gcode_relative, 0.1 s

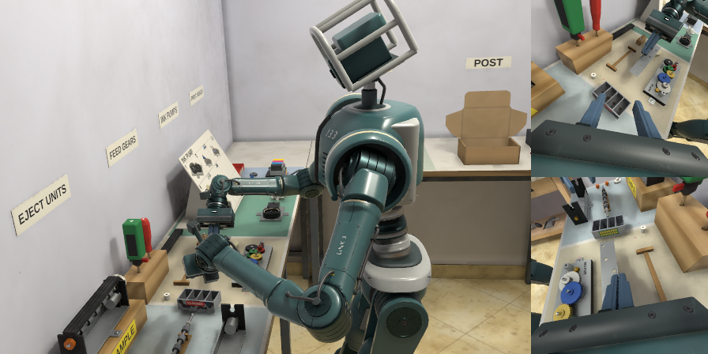R 483 -124 74, 4 76 -65, 100 -5 -1, 1. L 449 132 135, 31 -71 -63, -91 -41 1, 49. Base. Camera 141 1297 780, 11 -94 -32, -99 -10 -6

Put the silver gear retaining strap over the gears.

T1 G91 G1 X-20.7 Y-2.0 Z1.7 A0.0 B0.0 C0.0 S0.0
